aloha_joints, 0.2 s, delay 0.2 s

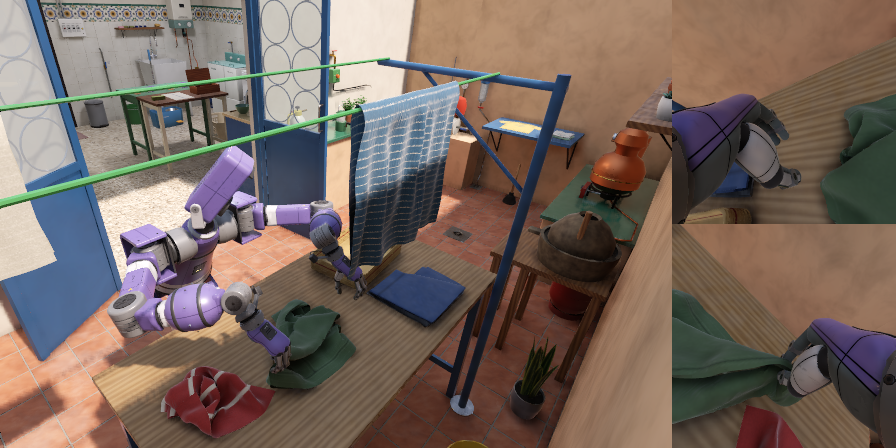R joints 132 38 -80 84 74 -72 32, 668 -136 132, 0 0 -100, 97 26 0, 0, tips 15 49 120, 21 59 126, 2 55 125, -12 51 122. L joints 131 49 -80 101 61 -90 68, 616 227 123, 0 0 -100, -94 -34 0, 45, tips 15 -17 125, 21 -76 125, 4 -77 125, -13 -78 122. Torso joints 260. Base. Camera 1250 -602 995, -56 66 -50, 75 66 4
[2.292, 0.858, -1.397, 1.758, 1.062, -1.572, 1.189, 0.47, 0.015, -0.017, 0.125, 0.021, -0.076, 0.125, 0.004, -0.077, 0.125, -0.013, -0.078, 0.122, 2.304, 0.660, -1.399, 1.459, 1.287, -1.253, 0.565, 0.00, 0.015, 0.049, 0.120, 0.021, 0.059, 0.126, 0.002, 0.055, 0.125, -0.012, 0.051, 0.122, 0.260, 0.000, 0.000, 0.000]

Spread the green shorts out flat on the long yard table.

[2.289, 0.857, -1.397, 1.756, 1.059, -1.570, 1.191, 0.47, 0.015, -0.016, 0.125, 0.021, -0.076, 0.125, 0.004, -0.077, 0.125, -0.013, -0.078, 0.122, 2.304, 0.665, -1.397, 1.457, 1.288, -1.254, 0.561, 0.00, 0.020, 0.075, 0.104, 0.020, 0.032, 0.113, 0.004, 0.043, 0.119, -0.012, 0.051, 0.122, 0.260, 0.000, 0.000, 0.000]
